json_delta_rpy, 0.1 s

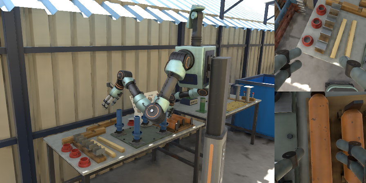R 449 -499 105, 33 -11 -94, -31 -95 0, 52, tips 0 -35 145, 12 34 146, -12 34 146. L 501 319 418, 52 0 -85, 0 -100 0, 62, tips 0 40 145, 12 -39 146, -12 -39 146. Base. Camera -375 1449 827, 50 -84 -22, -86 -51 1

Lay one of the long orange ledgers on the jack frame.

{"right": {"position": {"x": 0.3, "y": 0.4, "z": -8.0}}}
